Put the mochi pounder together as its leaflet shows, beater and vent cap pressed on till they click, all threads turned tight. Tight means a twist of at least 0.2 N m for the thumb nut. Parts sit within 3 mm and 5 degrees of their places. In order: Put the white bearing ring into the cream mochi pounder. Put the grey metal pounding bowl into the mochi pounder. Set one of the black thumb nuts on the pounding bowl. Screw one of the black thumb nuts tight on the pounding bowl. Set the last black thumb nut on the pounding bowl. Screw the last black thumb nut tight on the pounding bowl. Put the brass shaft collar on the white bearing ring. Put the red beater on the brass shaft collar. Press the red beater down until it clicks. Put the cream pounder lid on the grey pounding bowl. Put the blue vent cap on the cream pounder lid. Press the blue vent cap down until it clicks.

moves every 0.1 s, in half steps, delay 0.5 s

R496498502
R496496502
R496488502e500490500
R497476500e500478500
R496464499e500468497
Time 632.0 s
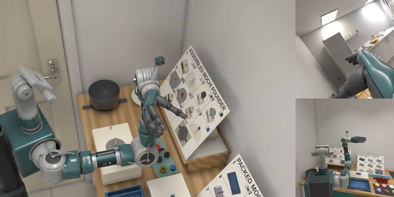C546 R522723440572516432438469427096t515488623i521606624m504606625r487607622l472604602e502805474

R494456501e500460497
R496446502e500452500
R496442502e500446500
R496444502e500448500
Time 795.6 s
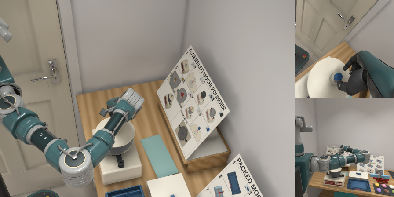C546 R473797508500600501447499585018t515523624i515569625m506543574r490540566l479540559e450750417

R497524500
R496516499
hold
hold
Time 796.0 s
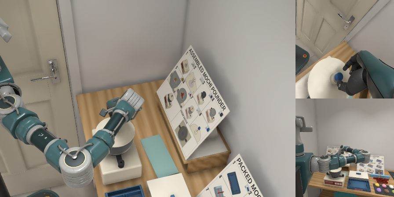C546 R472799508500600500447500585018t515523624i515569625m506543574r490540566l479540559e451751417

hold
Rt500505500i500495500
Rt500510500i501490500
Rt500504499i500496499
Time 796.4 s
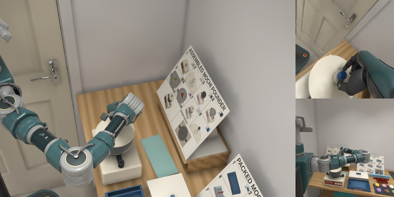C546 R473803508500600500447500585018t515523624i515569625m506543574r490540566l479540559e451751418

Rt501515496i502485495m500500498r500500498l500500499
Rt503528489i505473488m500500497r500500497l500500497
Rt504536484i506466483m500500497r500500497
Rm500500497r500500497l501500498
Rt505535484i507466483m500500497r500500497l501501498
Rm500500497r500500497l501501498
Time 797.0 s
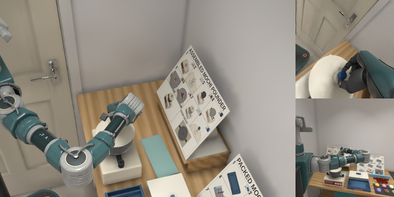C546 R473803508500600500447500585010t515528624i515564626m506543574r490540566l479540559e451751418

Rm500500497r500500497l500500498
Rm500500497r500501497l500500498
R497496500
R497492500m500500497r500501498l500501498
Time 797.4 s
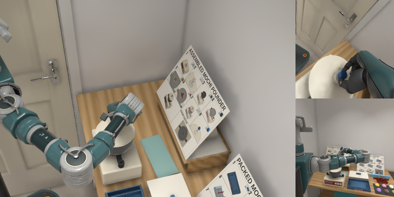C546 R473803508500600500447500585007t514531623i516563625m506543571r490540563l479540556e451751418

R497492500
hold
Rt507535483m500501499r499501499l500501499
hold
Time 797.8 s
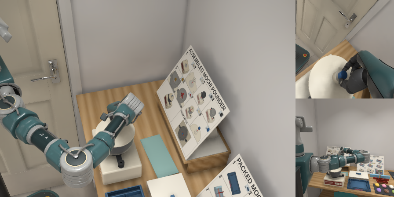C546 R473803508500600500447500585007t514531623i516562625m507544567r490540559l479540553e451751418

R496498502
R496492502m500501499r500502499
R496480502
R497478500
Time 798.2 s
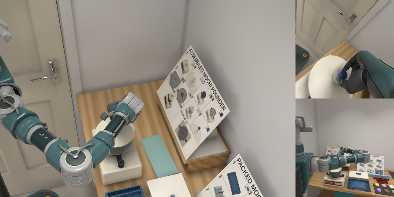C546 R473802508500600500447500585007t514531623i516562625m507544564r490541557l478541552e451751417

R497486500
hold
hold
R499506502500500503500
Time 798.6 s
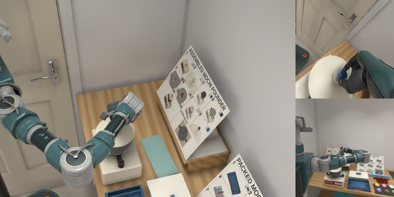C546 R473802508500600500447500585007t515531623i515563625m507545563r490542556l478542551e451750418

R499514502498500506500
R499516502
R497514500
R496512499
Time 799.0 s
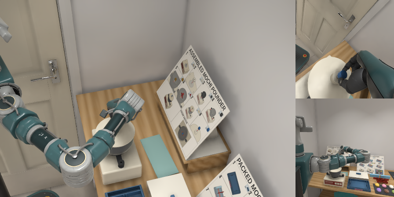C546 R473799508500600500447500585008t515531623i515563625m507545562r490543556l478542551e451750417

R494512501
hold
hold
hold
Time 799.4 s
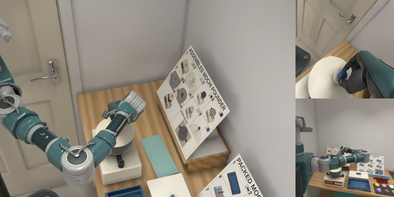C546 R473802508497600499447499585008t515531623i515563625m507545562r490543556l478542551e451750418

R497504500
R497510500
R497514500
R497516500500500500500
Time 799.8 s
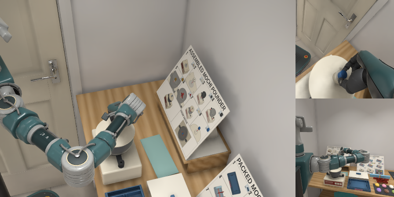C546 R473804508497600499447499585008t516531623i515563625m507545562r490543556l478542551e451751418

R497516500
hold
hold
R497508500
R497500500
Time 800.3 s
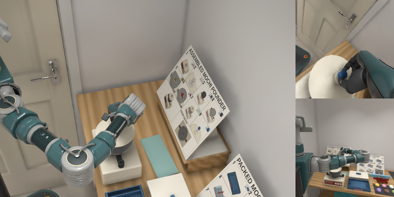C546 R473804508497600500447499585007t516531623i515563625m507545562r490543556l478542551e452751418

R497494500
R497490500
hold
R494492501
hold
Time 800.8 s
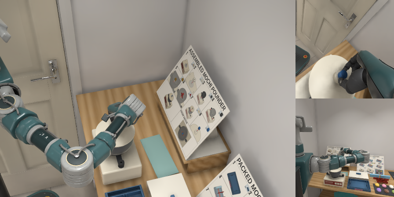C546 R473804508497600500447498585007t516531623i515563625m507545562r490543556l478542551e452751418

hold
hold
Rt504534484
R497500500
